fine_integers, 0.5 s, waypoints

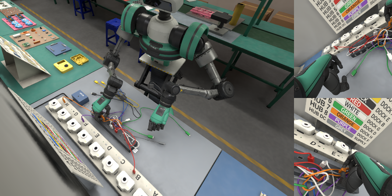R 559 -31 53, 11 7 -99, 96 -27 9, 0, tips 15 35 106, 19 53 111, 6 45 62, -10 43 56, -22 42 50. L 455 238 98, 0 1 -100, -100 -6 0, 14, tips 17 -26 107, 17 -67 108, 6 -43 75, -10 -40 67, -21 -39 59. Base. Camera 860 415 796, -58 -34 -74, -56 83 6
55888,-3122,5300,24887,18890,2110,0,1545,3511,10649,1860,5348,11074,627,4492,6223,-995,4313,5565,-2187,4161,5033,45489,23779,9821,-22759,21533,54,1395,1716,-2649,10673,1736,-6749,10816,640,-4339,7465,-982,-4035,6650,-2108,-3926,5934,0,0,0

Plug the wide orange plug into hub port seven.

55918,-3179,4514,25096,18583,2086,59,2011,5616,9209,2449,2954,8979,627,4484,6236,-1014,4278,5591,-2071,3983,5180,45482,23762,9783,-22758,21530,58,1403,1716,-2668,10722,1726,-6716,10834,640,-4338,7502,-1015,-4038,6687,-2105,-3958,5835,15,-3,-2
